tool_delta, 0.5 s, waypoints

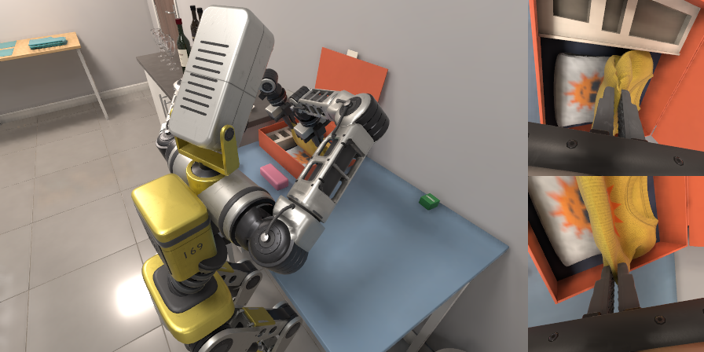R 169 546 846, 34 90 28, 77 -44 46, 7. L 86 547 982, 42 89 17, 77 -44 46, 7. Base. Camera 687, -3 63 78, 100 4 0

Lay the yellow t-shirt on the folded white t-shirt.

R505471518513500501501 L509471517513500499501 B500500500
